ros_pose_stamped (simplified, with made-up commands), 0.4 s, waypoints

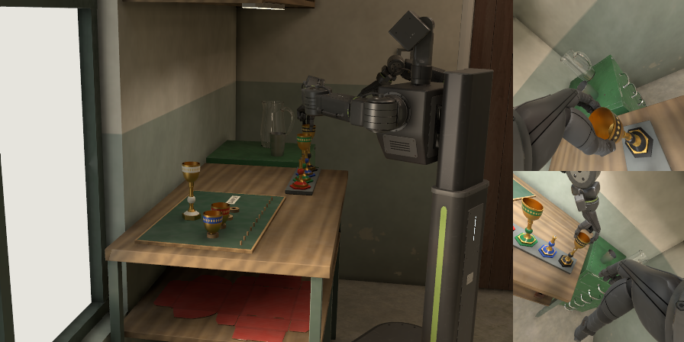R 441 -340 1030, 0 0 -100, 97 26 0, 81, tips 13 -10 103, 18 89 104, 3 90 105, -11 90 102, -24 88 86. L 617 -184 953, 0 0 -100, -80 60 0, 47, tips 13 -8 105, 20 -68 106, 5 -69 105, -8 -35 50, -18 -34 46. Base. Camera -925 1950 1394, 63 -74 -23, -76 -65 1
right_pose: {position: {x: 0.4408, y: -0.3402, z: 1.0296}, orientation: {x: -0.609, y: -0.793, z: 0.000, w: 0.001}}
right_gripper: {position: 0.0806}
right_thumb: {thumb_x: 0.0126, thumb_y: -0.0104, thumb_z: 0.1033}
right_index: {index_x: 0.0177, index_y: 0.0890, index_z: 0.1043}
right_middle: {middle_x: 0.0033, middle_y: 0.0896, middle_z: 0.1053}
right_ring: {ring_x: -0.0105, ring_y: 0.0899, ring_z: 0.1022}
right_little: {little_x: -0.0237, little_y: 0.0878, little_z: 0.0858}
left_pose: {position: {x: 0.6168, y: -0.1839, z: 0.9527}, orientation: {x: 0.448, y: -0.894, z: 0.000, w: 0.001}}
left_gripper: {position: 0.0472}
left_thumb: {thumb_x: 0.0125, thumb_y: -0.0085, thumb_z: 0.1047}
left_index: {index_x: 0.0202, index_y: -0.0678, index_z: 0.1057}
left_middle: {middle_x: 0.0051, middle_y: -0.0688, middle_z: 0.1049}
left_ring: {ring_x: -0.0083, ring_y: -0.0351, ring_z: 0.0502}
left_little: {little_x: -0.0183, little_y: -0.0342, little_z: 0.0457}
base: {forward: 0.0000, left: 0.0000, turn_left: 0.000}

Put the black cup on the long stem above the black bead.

right_pose: {position: {x: 0.4414, y: -0.3397, z: 1.0296}, orientation: {x: -0.610, y: -0.793, z: 0.002, w: 0.000}}
right_thumb: {thumb_x: 0.0125, thumb_y: -0.0103, thumb_z: 0.1033}
left_pose: {position: {x: 0.6169, y: -0.1844, z: 0.9513}, orientation: {x: 0.448, y: -0.894, z: -0.001, w: 0.001}}
left_gripper: {position: 0.0326}
left_thumb: {thumb_x: 0.0128, thumb_y: -0.0113, thumb_z: 0.1042}
left_index: {index_x: 0.0198, index_y: -0.0663, index_z: 0.1050}
left_middle: {middle_x: 0.0054, middle_y: -0.0670, middle_z: 0.1053}
left_ring: {ring_x: -0.0083, ring_y: -0.0340, ring_z: 0.0518}
left_little: {little_x: -0.0177, little_y: -0.0331, little_z: 0.0473}
base: {forward: 0.0002, left: 0.0002, turn_left: 0.000}
